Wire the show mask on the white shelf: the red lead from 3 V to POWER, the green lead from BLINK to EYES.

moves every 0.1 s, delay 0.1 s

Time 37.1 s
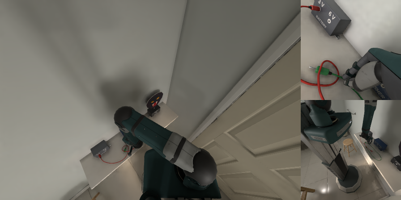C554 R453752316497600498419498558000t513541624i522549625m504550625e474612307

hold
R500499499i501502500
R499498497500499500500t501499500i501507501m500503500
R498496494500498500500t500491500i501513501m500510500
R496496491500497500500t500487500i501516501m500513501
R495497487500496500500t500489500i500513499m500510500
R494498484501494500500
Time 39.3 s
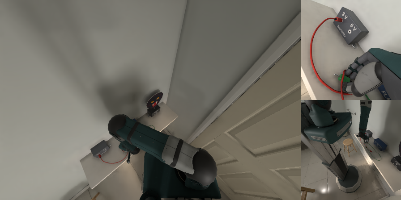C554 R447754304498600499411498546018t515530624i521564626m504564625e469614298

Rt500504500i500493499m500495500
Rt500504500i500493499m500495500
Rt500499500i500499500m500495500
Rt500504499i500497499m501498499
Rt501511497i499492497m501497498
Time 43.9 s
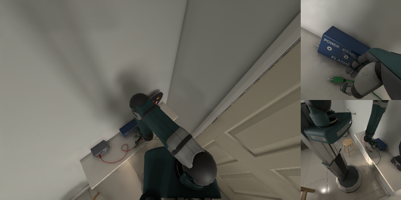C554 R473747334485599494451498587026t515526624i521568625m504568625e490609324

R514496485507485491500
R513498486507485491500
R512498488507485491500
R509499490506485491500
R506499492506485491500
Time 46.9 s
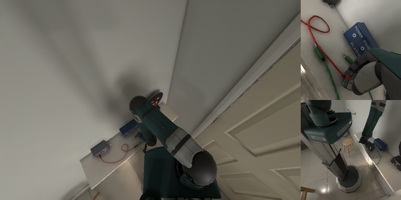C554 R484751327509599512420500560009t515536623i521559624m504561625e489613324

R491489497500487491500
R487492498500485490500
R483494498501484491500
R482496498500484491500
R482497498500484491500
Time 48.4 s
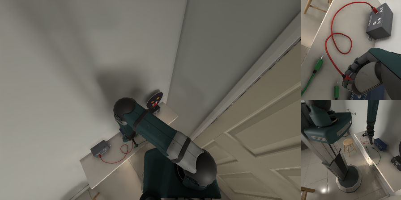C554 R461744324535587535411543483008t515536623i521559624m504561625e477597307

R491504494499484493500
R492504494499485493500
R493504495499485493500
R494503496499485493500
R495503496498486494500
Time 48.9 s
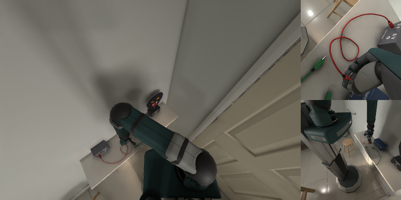C554 R456746321535583544426553458008t515536623i521559624m504561625e474600303

R497502497499490496500
hold
hold
R501499506500501501500
R502499512501502502500
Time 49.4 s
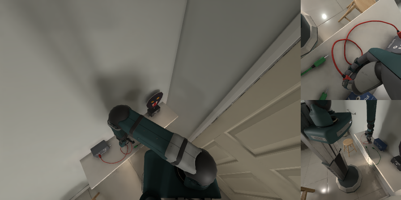C554 R455747320533581548437557447008t515536623i521559624m504561625e472602302

R500500515502502503500
R498500513501502502500
R496500510
R496500507
R496500506
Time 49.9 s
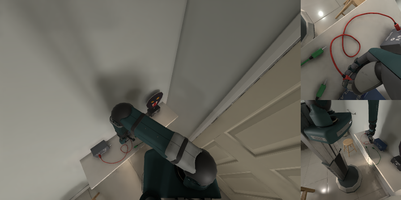C554 R454746326533581548434556451008t515536623i521559624m504561625e474602305

R496499506t502511496m501496498
hold
R499500502
hold
R499500501
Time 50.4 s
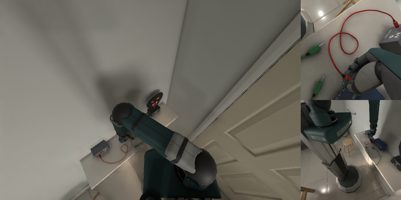C554 R452746328533581548434556450008t516536623i521559624m505561624e474603306

Rt501513496i499490497m500495499
R497500503t503523490i499483493m500492497
R495500506500501500500t504530485i499478490m500489495
R494499508
R494499508500500499500t504530485m500489495
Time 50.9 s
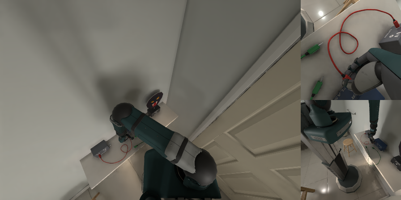C554 R452747329533581548434556451007t516537623i519559624m504560624e474604306

R493498509t503530485i504477490
R493498511500500500500
R494499511
Rt499529485
R496499507
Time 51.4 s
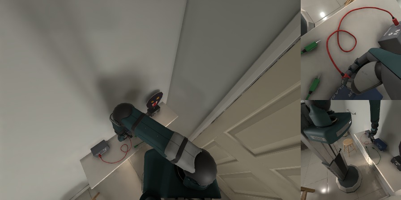C554 R450746331535581547435557450006t519538623i520559625m504560624e474605307

R496499506
R497500504501501502500
R499500502
R500500501501502502500t498529485
R501500500501502502500
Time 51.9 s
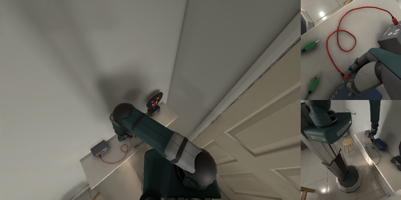C554 R450746331534581547435557450006t519538623i520559625m504560624e474604307

R501500500
hold
R500500500
hold
R500500500500501500500t499525488i500481491m500491496
Rt499511496i500492497m500496498
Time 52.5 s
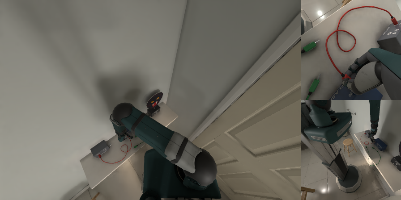C554 R450746330534581547433556451007t517538623i520559625m504560624e475604306

R500499500t500499500i500501500m500501500
R499498499t500498500i499503500m500503500
R499497499t500496500i499505500m500505500
R497491495500499500500t499489500i500510500m500510500
R495484490500498500500t499489501m500511501
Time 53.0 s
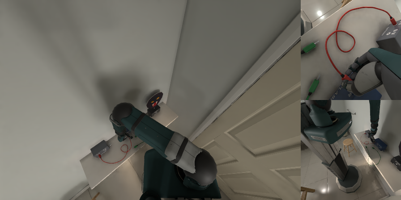C554 R450745330534581547433556452015t517533623i520563625m504565624e475603306

R497484489500503502500t499492501i501505501m500507501
R501489492500511505500m500500501
R506494494500516506500
R509497495499517506500
R510497494499517506500
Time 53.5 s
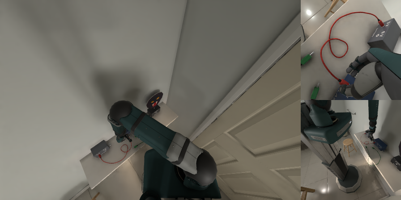C554 R451740325535584542422551463032t515523624i521570626m504571626e475596303

R510497494499517507500
R511498494499518507500
R512498494499518507500
R513498495498517507500
R513498495498517507500
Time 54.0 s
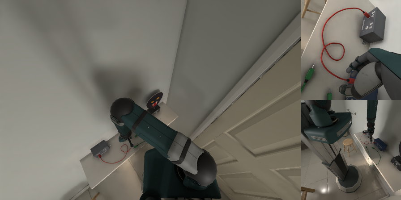C554 R456738321536589528409540490032t515523624i521570626m504571626e476593304

R513499494498517507500
R512499494498517508500
R512500494498517508500
R512500494498517508500
R512501495497517508500
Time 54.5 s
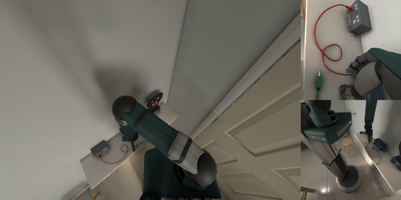C554 R462738318529595514405526519032t515523624i521570626m504571626e478592306

R512501496497517508500
R511501496497516508500
R510501496497516509500
R510501496497516509500
R510501496496516509500
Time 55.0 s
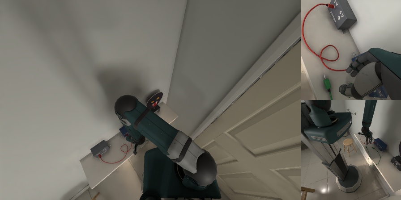C554 R467739315516599501413514547032t515523624i521570626m504571626e479594309

R509502497496516509500
R508501497496516510500
R508501497496516510500
R507501498496515510500
R506501499496515510500
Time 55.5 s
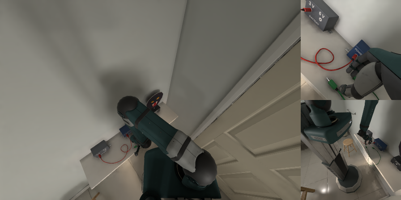C554 R471739313497600491429504570032t515523624i521570626m504571626e480599312

R506502498496515510500
R504501499497510507500
hold
hold
R499510499t500503500i500497499m500496499
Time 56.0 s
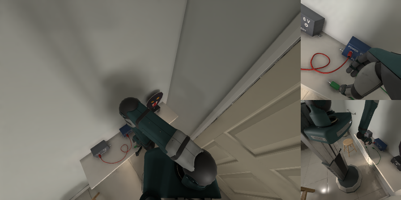C554 R472739312484598488442500581032t515523624i521570626m504571626e480604314

R498520498500499500500t500507499i500494499m500497499
R497527497500498500500t500503500i500498500m500497500
R496528497t500509498i500494499m500497499
R496523497500498500500t500499500i500501500m501500500
R498516498m500501500
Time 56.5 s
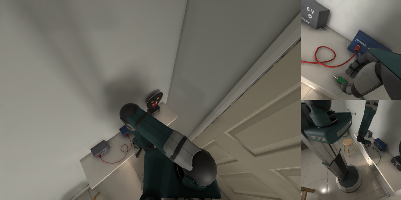C554 R471751311484598487440501580019t516531623i521564625m504566625e479615313

R500508499m500501501
Rt500498501
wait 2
R500501499t500505500i500496500m500496500
hold
Rt500505500i500496500m500496500
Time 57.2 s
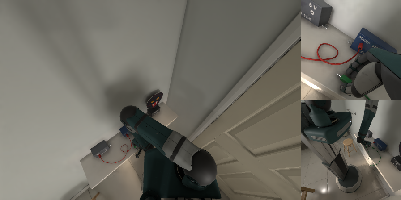C554 R470754311484598488439500580023t515528624i521566625m504566625e478619312

Rt500504500i500496500m500496500
Rt500504500i500496500m500496500
Rt500504500i500496500m500496500
Rt500502500i500498500m500496501
Rt500499500i500501500m500496501
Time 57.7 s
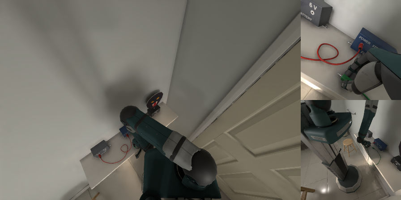C554 R470754310484598488439500580011t516534625i521561625m504560625e478619312

Rt500504499i500498499m500501500
Rt500511497i500494498m500500499
Rt501517494i499490497m500498498
Rt501516494i499490497m500496498
R501499500m500495498
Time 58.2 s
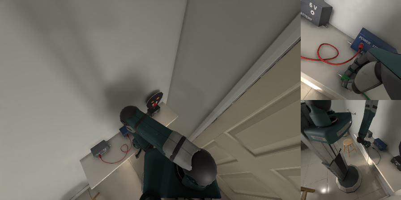C554 R470754310484598488439500580008t515536624i521559625m504559625e478619312

R501490500t502514495
R502479503500502500500i500489496
R504475511497506500500
R507476520495511499500t501512496i500491497m500496498
R510476527494514499500t501509497i499493498m500497499
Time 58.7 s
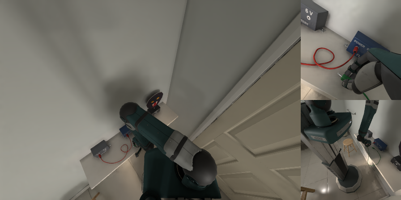C554 R471747312484598487443502582008t515536624i521559625m504559625e479611314

R512475530494515500500
R513475530494516500500t501510497m500496499
R513476530493515499500
R514477532494515499500
R516478532494515500500t502512496i500492497m500496498
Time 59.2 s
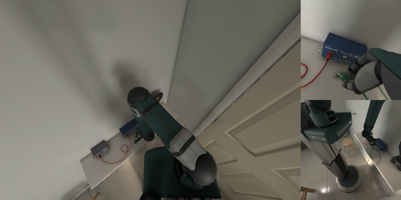C554 R476735325480596481465511593008t515536624i521559625m504559625e491594322

R520482532494516500500t502510497i500493497m500497498
R524487531494517500500
R528494530494517500500t501510497i500493498
R531499529494517500500
R533503528494518500500t501512497i500492498
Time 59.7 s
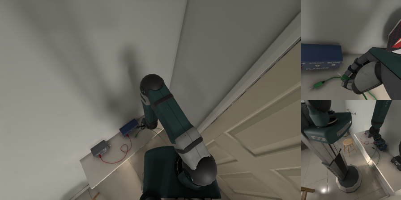C554 R487726343473593477497523597008t515536624i521559625m504559624e505583328

R534506526495518501500t502513496i499491497m500496499
R535508525495517501500t502515495i499490496m500495498
R535508525495517501500
R535509524495517501500
R535512523495516501500
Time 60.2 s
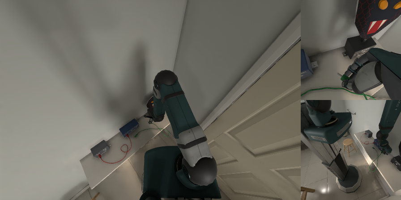C554 R503729357464590477528534590008t515536624i521559625m504559625e520585335

R534515523495516501500
R532517522495516501500
R531519521495515501500
R530521519495514501500
R527520517495514501500
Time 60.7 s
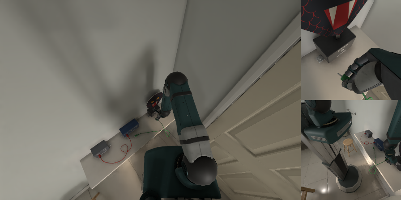C554 R519737369455587481552543574008t515536624i521559625m504559625e533593341

R523517514495513501500
R518513511495511501500
R514510509496509501500t502512496i499492497m501496498
R508506505498506501500t501510497i500493498
Rm501497499
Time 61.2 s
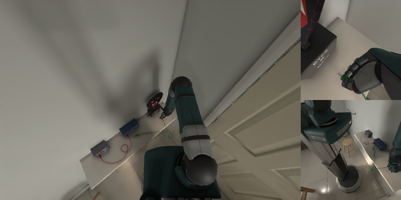C554 R529746376449585483565551556008t515536624i521559625m504559625e541602344

R501500499500500500500i500493498m500497499
R501499499
hold
hold
hold
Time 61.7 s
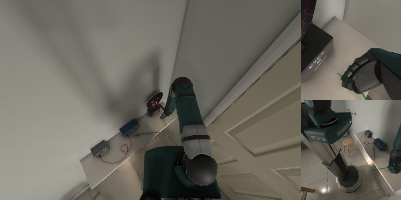C554 R530746376449584484566551555008t515536624i521559625m504559625e541602344

R495500506501500500500
R490501512502499500500
R487501516502499501500
R486500516502499501500
R488500514
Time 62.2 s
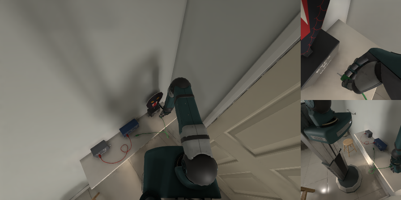C554 R527746380449584485566550556008t515536624i521559625m504559625e539604344

R490500511501499500500
R493500509502500501500
R495500506504502501500
R496500503504502501500
R497500502504502501500
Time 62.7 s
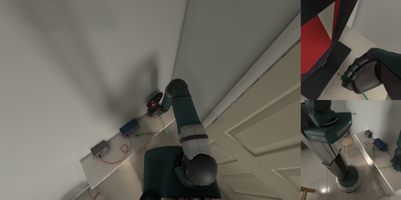C554 R522746386447584488565549558008t515536624i521559625m504559625e536605344

R498500502505503502500
R498499502506503502500
R498498501506503502500t503511496i499492497m500495498
R498498502506502502500t503513496i499491497
Rt504514495i499490496
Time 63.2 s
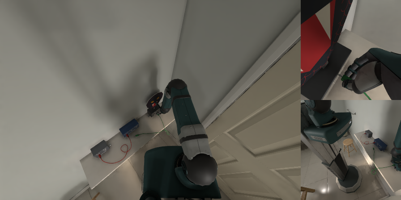C554 R521746387445583498566545559008t514536624i521559625m504559625e535606344

hold
hold
R498499504501501501500t504518493i500488495m501494497
R496500506501502501500t505529487i500481492m501490495
R495500508500502501500t506534483i500477489m501489494
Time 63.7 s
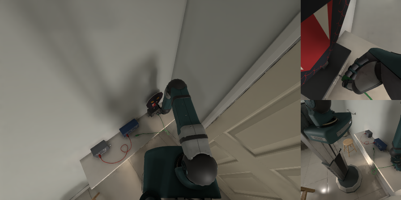C554 R521746387444583501567544560008t514536624i520559625m504558624e535606345

R495499508500502501500
R493498509502502502500t507534483
R492499510503502502500t509534483i502478490m500488495
R493499509503502502500
hold
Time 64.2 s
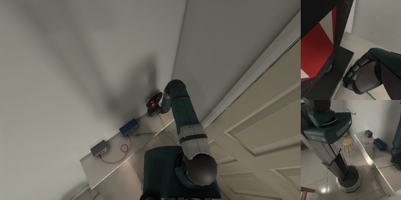C554 R519746390442582504568545558006t512537624i517558624m505559624e534607345

R495500506t508534483m500489496
hold
R497500504500498499500
R500500502498496498500
R501500500
